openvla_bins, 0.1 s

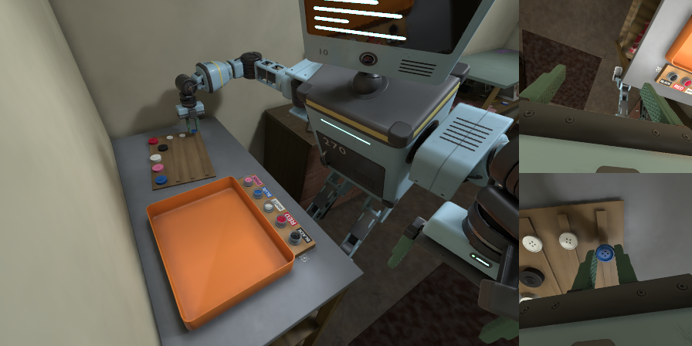R -306 -203 1117, -3 75 66, 87 -30 38, 27. L 244 162 327, -2 76 64, -62 -52 59, 110. Base. Camera 628, 3 -76 -65

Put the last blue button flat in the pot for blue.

138 130 114 128 128 128 50 128 128 128 128 128 128 255 128 128 128
